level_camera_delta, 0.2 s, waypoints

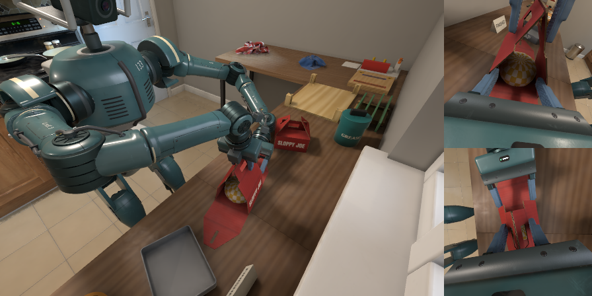R 55 456 454, 14 95 27, 89 0 -46, 45. L 76 534 491, -42 41 -80, -89 0 47, 78. Base. Camera 583, -1 65 76, 100 2 0

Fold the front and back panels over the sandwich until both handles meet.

R500505500500500499491 L499502499500500500502 B500500500
